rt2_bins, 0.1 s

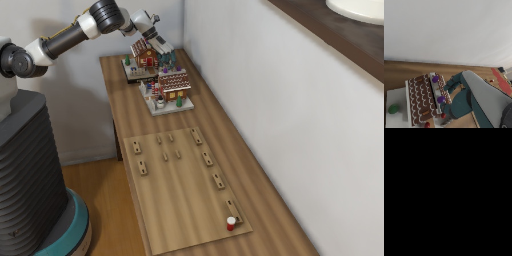R 463 -571 177, 1 -1 -100, -21 -98 1, 28, tips 15 25 124, 24 69 126, 6 68 125, -10 40 64, -22 40 57. Base. Camera -965 -1000 955, 78 16 -60, 23 -97 3

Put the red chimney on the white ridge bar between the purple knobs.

0 128 126 133 129 128 126 150 128 128 128 128 128 128 128 128 128 128 128 128 128 128 129 128 128 128
